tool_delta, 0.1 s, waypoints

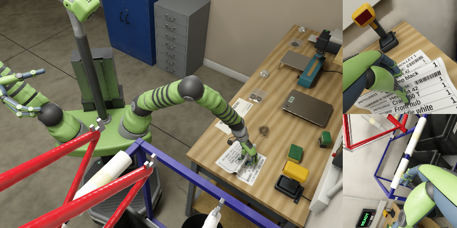R -418 587 622, 97 17 15, 8 36 -93, 118, tips 15 -28 141, 23 110 144, 6 110 144. L 400 1246 772, -2 100 2, -80 -3 60, 29, tips 15 -17 147, 22 -60 142, 6 -62 143. Camera 1270, 0 75 66, 100 -1 0

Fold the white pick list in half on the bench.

R500500500 L499500496501500500494t500496500i500504500m500503500
